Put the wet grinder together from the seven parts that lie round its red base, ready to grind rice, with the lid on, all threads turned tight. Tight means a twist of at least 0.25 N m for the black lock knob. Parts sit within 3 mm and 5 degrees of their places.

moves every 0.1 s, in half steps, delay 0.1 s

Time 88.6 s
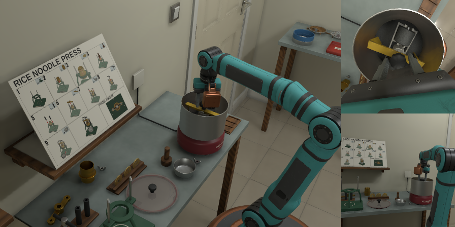C535 R553748621500600500600500509051

R502498498500500500460
R502498498502500500460
R502498498502500500460
hold
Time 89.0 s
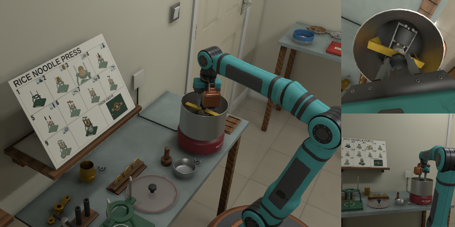C535 R553748621500600499600500509041

R502498498500526500500
R502498498500570500500
R502500498500612500500
R502500498500638500500
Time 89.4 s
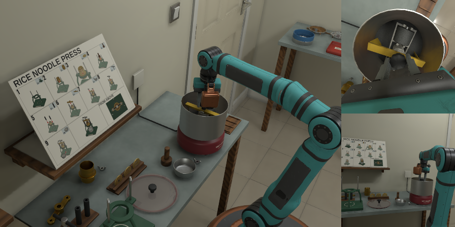C535 R553748621500600500600500498040

R502500498500648500500
R501500497500650500500
R502500499500652500500
R501500499500652500500
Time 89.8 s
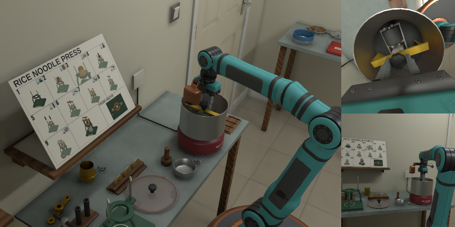C535 R553748621500600500570500429040

R501500498500652500500
R501500498500652500500
R500500498500652500500
R500500500500652500500
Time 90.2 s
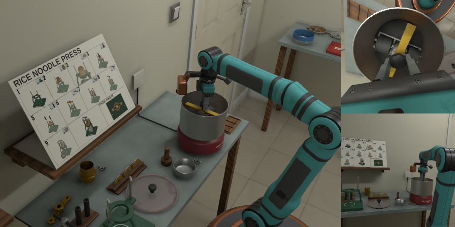C535 R553748621500600500495500400040

R500500500500652500500
R502500499500652500500
R502500499500652500500
R501500498500652500500
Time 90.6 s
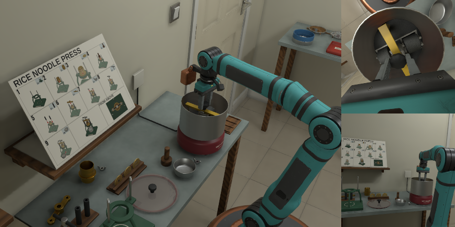C535 R553748621500600500423500437040

R500500500500652500500
R502500501500652500500
R502500500500652500500
R502500500500652500500
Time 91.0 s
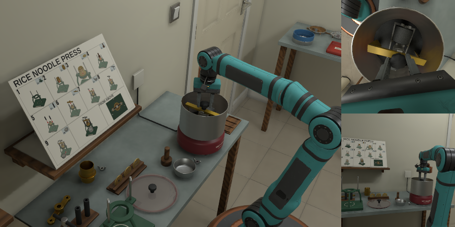C535 R553748621500600500401500514040

R502500499500652500500
R502500499500652500500
R501500499500652500500
R503500499500652500500
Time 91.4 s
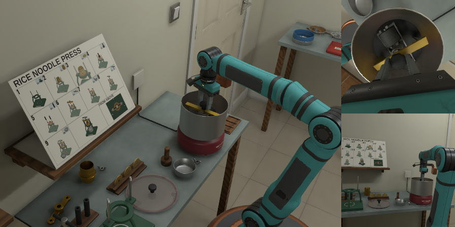C535 R553749621500600500444500583040

R503500499500652500500
R502500498500652500500
R502500500500628500511
R502500500500584500500
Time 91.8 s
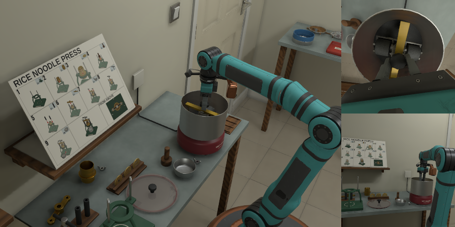C535 R553749621500600500523500597040

R502498499
hold
R502498499500478500500
R502498499500432500500
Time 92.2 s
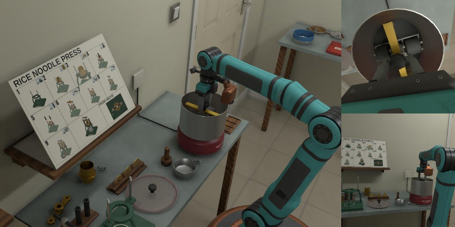C535 R553749621500600500556500583051

R502498499500388500500
R502498499500362500500
R501498497500352500500
R502498498500350500500
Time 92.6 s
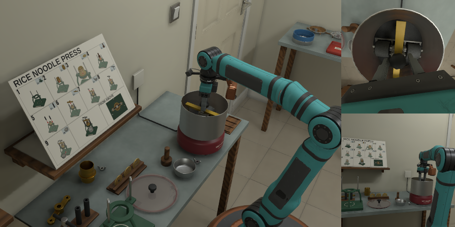C535 R553749621500600500513500599051

R502498498500350500500
R502498499500350500500
R503498499502348501500
R501498498502348501500
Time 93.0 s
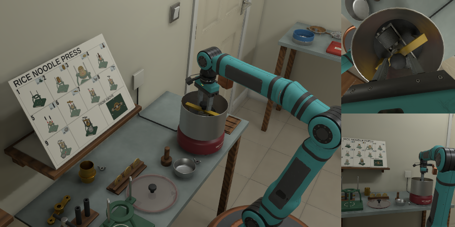C535 R553749621501600500437501577051

R502498499501348502500
R502498499500348500500
R502498499500348500500
R502498500500350500500
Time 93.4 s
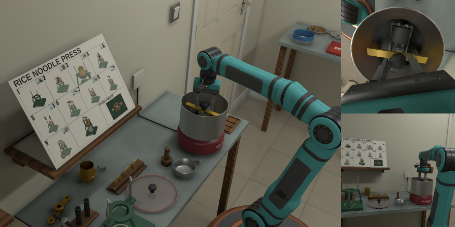C535 R553749621500600500400500505051

R502498498500350502500
R501498498499350502500
R501498498500348500500
R501498499500348500500
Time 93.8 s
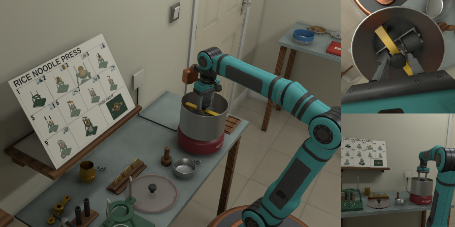C535 R553749621500600500429500430051

R502498499500348500500
R502498499500350500500
R502498500500350500500
R502498500500348500500
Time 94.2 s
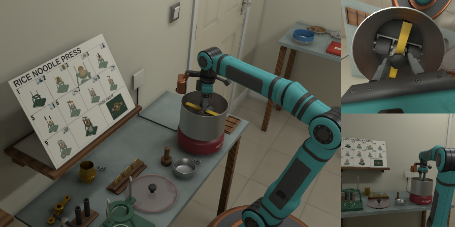C535 R553749621500600500504500400051

R502498499498348500500
R501498498498348499500
R501498498498350499500
R502498499500350500500
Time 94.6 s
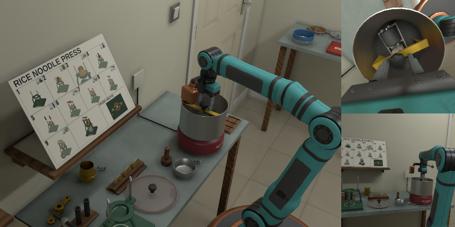C535 R553749621500600500576500435051

R502498499500348500500
R502498499500348500500
R502498500500374500500
R500498500500418500500
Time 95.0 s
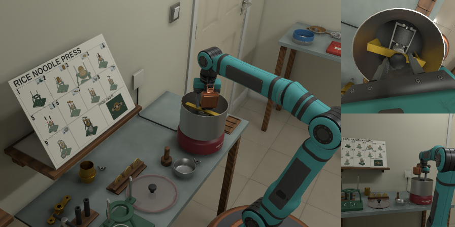C535 R553749621500600500600500502051

R501498498
hold
hold
hold
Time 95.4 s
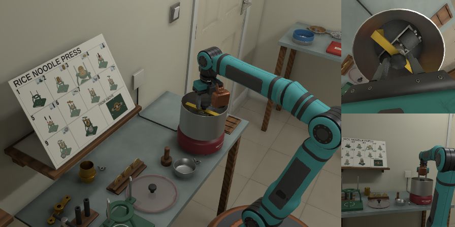C535 R553749621500600500589500546051

R503498499500500500460
R503498499500500500460
R503498499500500500460
R501498498500500500490
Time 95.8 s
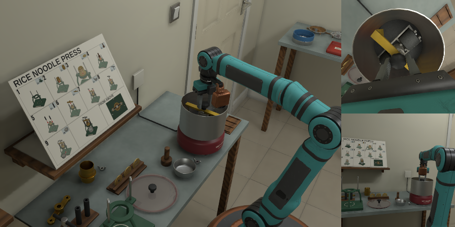C535 R553749621500600500589500546041

R501498498500508500490
R501498498500546500490
R501498498500590500500
R501498498500626500500
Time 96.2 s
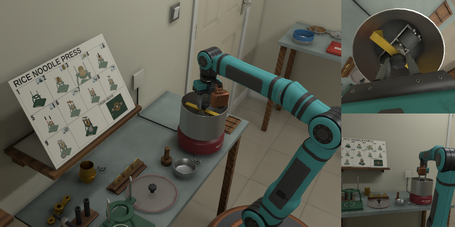C535 R553749621500600500593500536040

R502498499500644500500
R502498498500650500500
R502498500500650500500
R502498499500650500500
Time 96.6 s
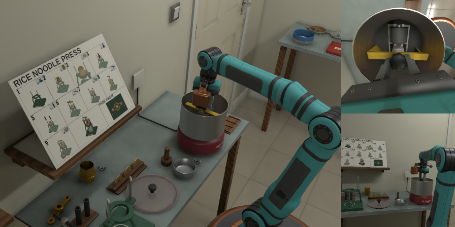C535 R553749621500600500592500461040

R502498499500650500500
R502498499500652500500
R501498498500652500500
R501498498500652500500
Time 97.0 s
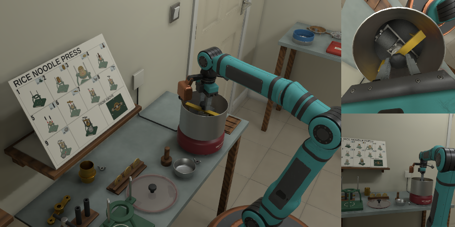C535 R553749621500600500534500406040

R502498499500652500500
R502498498500652500500
R502498500500652500500
R502498499500650500500
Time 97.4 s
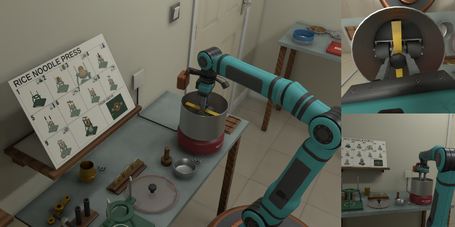C535 R553749621500600500454500411040

R502498499500650500500
R501498499500650500500
R501498498500652500500
R501498498500652500500
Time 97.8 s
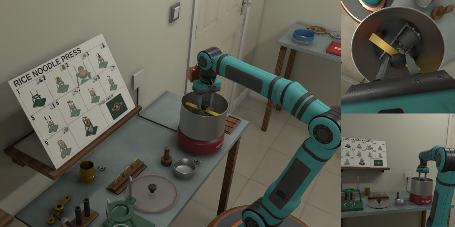C535 R553749621500600500404500474040

R502498498500652500500
R502498498500652500500
R502498499500652500500
R502498499500652500500
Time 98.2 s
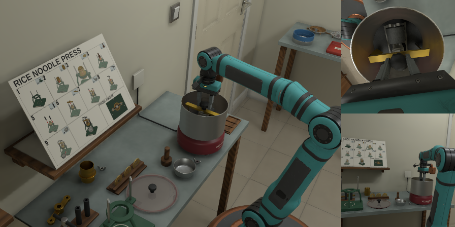C535 R553749621500600500416500554040

R502498499500650500500
R501498498500650500500
R501498498502650501500
R501498498502652501500
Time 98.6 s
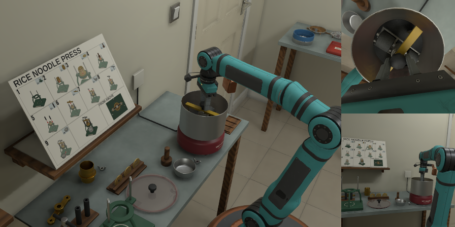C535 R553749621500600499482501598040

R502498498500644500511
R502498500500606500500
hold
R502498499502524499500
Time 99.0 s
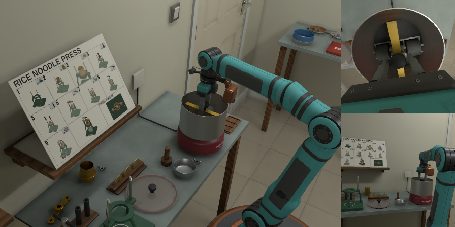C535 R553749621500600499551501586051

R502498499502500499500
R502498499500456500500
R502498499500410500500
R502498499500372500500
